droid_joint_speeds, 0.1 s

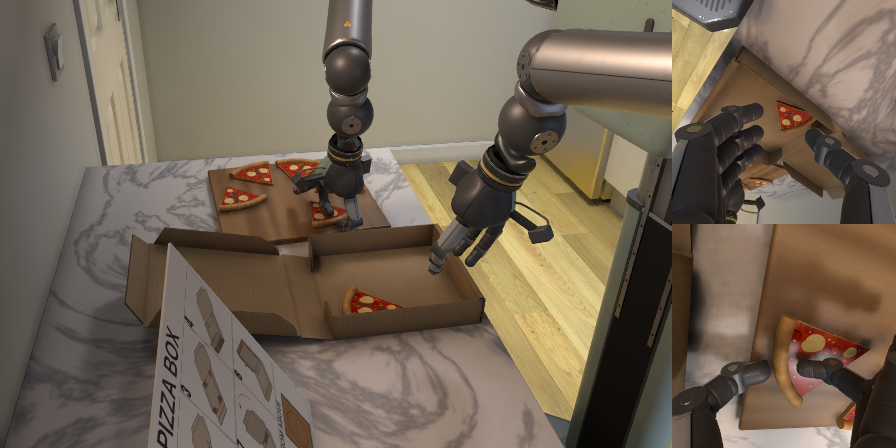R joints 100 37 -128 114 -67 -10 -120, 452 -264 19, 3 -19 -98, 23 -95 20, 22, tips 0 -21 129, 23 101 131, 0 19 130, -23 103 129. L joints 104 40 -109 138 -60 -13 35, 402 71 144, 20 -29 -93, 86 51 3, 40, tips 0 30 145, 23 -28 147, 0 -28 146, -23 -28 147. Torso joints 790. Base. Camera 821 768 667, -29 -81 -51, -94 33 1

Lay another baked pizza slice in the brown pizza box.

[0.00, 0.00, 0.00, -0.02, 0.00, 0.01, -0.02, 0.83, 0.000, 0.000, 0.000, 0.000, 0.000, 0.000, 0.000, 0.000, 0.000, 0.000, 0.000, 0.000, 0.00, 0.00, 0.00, -0.02, 0.00, 0.02, -0.01, 0.68, 0.000, 0.000, 0.000, 0.000, 0.000, 0.000, 0.000, 0.000, 0.000, 0.000, 0.000, 0.000, -0.002, 0.000, 0.000, 0.00]
